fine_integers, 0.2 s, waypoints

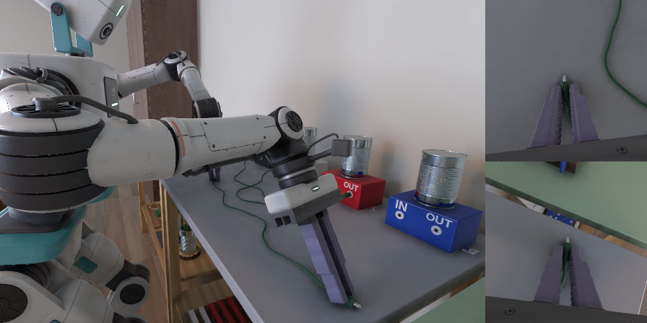R 503 -532 16, 22 -46 -86, -90 -43 0, 11. L 432 45 16, 16 41 -90, 93 -37 0, 12. Base. Camera 261 -803 295, 29 92 -25, 95 -30 2
50304,-53243,1646,23495,-14905,6477,1133,43200,4523,1606,-23488,-15902,-5410,1161,0,0,0

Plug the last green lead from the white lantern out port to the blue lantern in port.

50508,-53237,2626,23711,-13901,6673,0,43342,4442,2511,-24055,-15412,-5475,0,-1,0,0
